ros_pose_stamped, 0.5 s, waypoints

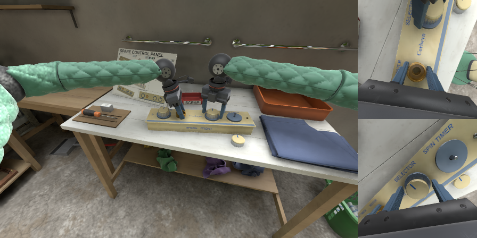R 707 -105 77, 0 0 -100, -50 -87 0, 72. L 707 34 69, 0 -35 -94, -100 0 0, 45. Base. Camera 148 6 440, 81 6 -59, 8 -100 0
right_pose: {position: {x: 0.7074, y: -0.1047, z: 0.0769}, orientation: {x: 0.966, y: -0.257, z: -0.002, w: 0.000}}
right_gripper: {position: 0.0722}
left_pose: {position: {x: 0.7067, y: 0.0335, z: 0.0688}, orientation: {x: 0.697, y: -0.695, z: 0.125, w: 0.126}}
left_gripper: {position: 0.0449}
base: {forward: 0.0000, left: 0.0000, turn_left: 0.000}

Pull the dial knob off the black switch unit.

right_pose: {position: {x: 0.7079, y: -0.1047, z: 0.0772}, orientation: {x: 0.966, y: -0.257, z: 0.000, w: -0.001}}
right_gripper: {position: 0.0406}
left_pose: {position: {x: 0.7065, y: 0.0339, z: 0.0595}, orientation: {x: 0.698, y: -0.695, z: 0.123, w: 0.125}}
left_gripper: {position: 0.0351}
